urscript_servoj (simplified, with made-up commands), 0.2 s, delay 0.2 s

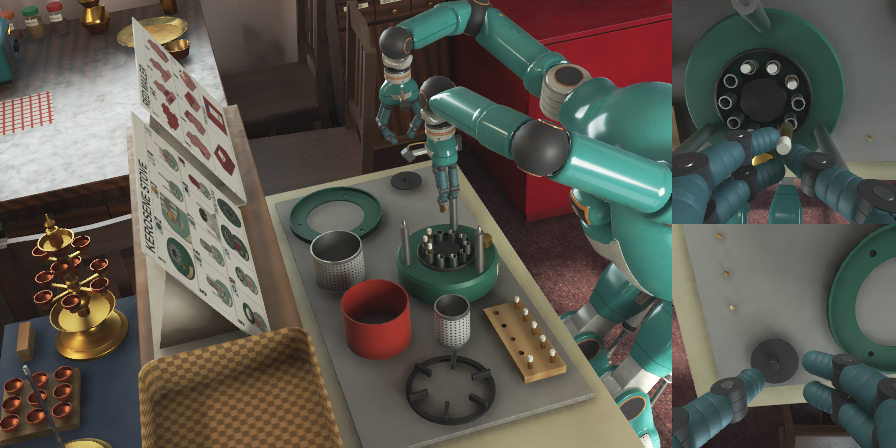R joints 115 104 -69 112 109 -98 41, 437 -377 200, 0 -1 -100, 100 -7 1, 25, tips 0 -22 146, 12 20 147, -12 20 147. L joints 149 30 -93 84 -57 83 -13, 436 -97 209, -2 1 -100, -6 -100 -1, 0, tips 0 8 145, 12 -11 147, -12 -6 145. Torso joints 356. Base. Camera 929 1283 1245, -15 -79 -60, -96 26 -11
right: servoj([2.0024, 1.8110, -1.1989, 1.9582, 1.8998, -1.7087, 0.7219])
right: rq_move(204)
right: set_thumb([0.000, -0.022, 0.146])
right: set_index([0.012, 0.020, 0.147])
right: set_middle([-0.012, 0.020, 0.147])
left: servoj([2.6079, 0.5189, -1.6215, 1.4667, -0.9861, 1.4481, -0.2216])
left: rq_move(255)
left: set_thumb([0.000, 0.008, 0.145])
left: set_index([0.012, -0.011, 0.147])
left: set_middle([-0.012, -0.006, 0.145])
set_torso([0.356])
set_base([0.000, 0.000, 0.0000])

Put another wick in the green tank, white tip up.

right: servoj([2.0010, 1.8123, -1.1997, 1.9586, 1.9004, -1.7064, 0.7205])
left: servoj([2.5473, 0.4608, -1.6808, 1.4880, -1.0458, 1.3278, -0.1771])
left: set_thumb([0.000, 0.005, 0.144])
left: set_index([0.012, -0.006, 0.146])
